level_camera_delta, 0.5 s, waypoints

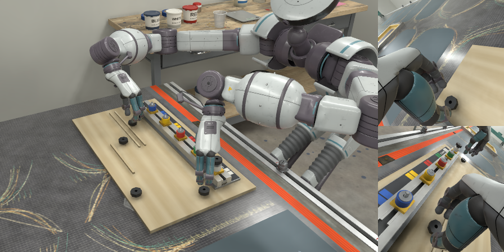R -206 748 1325, 3 100 -3, 62 -4 -78, 40, tips 21 27 153, 34 87 154, 9 87 154. L 52 723 937, 0 100 -2, 3 2 100, 38, tips 21 -28 153, 33 -87 154, 9 -87 154. Base. Camera 806, 0 52 86, 100 -1 0

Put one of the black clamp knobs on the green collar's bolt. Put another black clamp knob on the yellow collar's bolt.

R499501500500500501499t500501500i500500500m500500500 L501527496499498500501t500500500i500500500m500499501 B500500500
